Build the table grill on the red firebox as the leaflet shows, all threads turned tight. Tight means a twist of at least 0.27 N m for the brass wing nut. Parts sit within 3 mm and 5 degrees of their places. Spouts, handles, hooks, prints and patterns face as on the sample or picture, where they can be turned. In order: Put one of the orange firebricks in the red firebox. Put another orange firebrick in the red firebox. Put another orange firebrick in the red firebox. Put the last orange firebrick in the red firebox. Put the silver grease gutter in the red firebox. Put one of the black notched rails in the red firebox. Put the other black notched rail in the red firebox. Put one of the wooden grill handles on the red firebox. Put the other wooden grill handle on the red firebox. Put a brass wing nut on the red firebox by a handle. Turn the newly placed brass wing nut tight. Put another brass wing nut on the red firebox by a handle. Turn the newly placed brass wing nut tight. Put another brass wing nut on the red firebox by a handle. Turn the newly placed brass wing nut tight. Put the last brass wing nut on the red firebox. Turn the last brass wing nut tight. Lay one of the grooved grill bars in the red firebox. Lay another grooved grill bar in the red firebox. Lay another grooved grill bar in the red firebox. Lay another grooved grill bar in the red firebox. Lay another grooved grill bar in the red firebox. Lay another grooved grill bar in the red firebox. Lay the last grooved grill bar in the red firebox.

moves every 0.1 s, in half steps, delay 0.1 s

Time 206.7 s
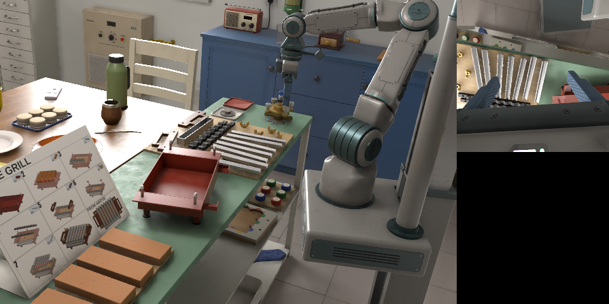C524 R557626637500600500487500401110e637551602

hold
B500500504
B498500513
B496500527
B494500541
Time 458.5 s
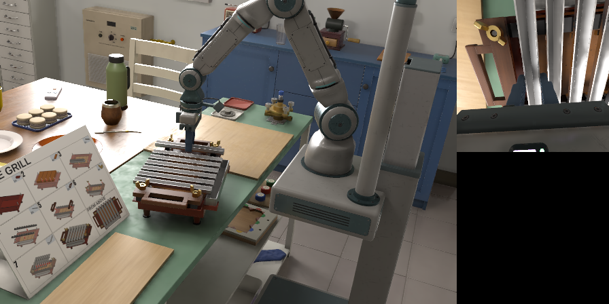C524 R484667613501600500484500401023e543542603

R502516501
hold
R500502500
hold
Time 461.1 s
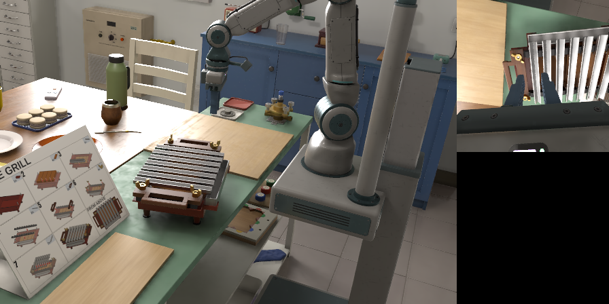C524 R501631611500600500484500401047e578530603

R500500500500500500540
R500500500500500500538
hold
hold
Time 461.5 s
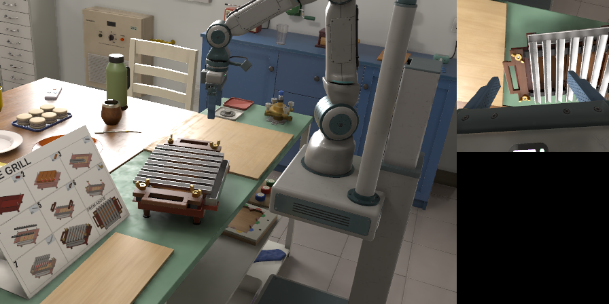C524 R501631611500600500484500401110e578530603

hold
hold
hold
hold
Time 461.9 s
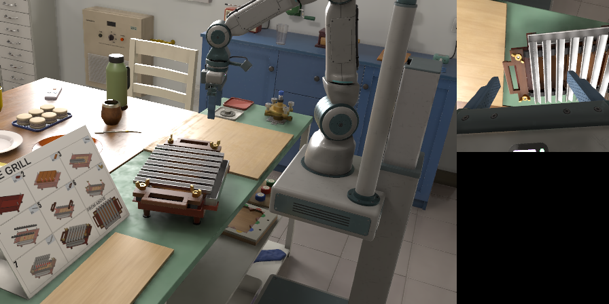C524 R501631611500600500484500401110e578530603

hold
hold
hold
hold
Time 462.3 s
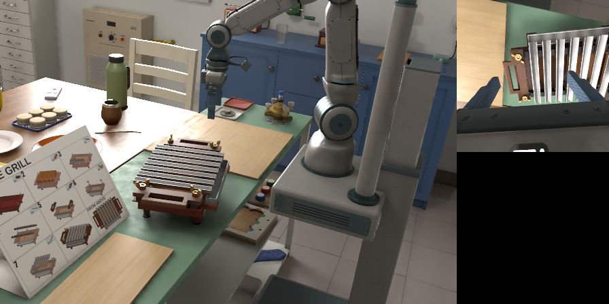C524 R501631611500600500484500401110e578530603

done
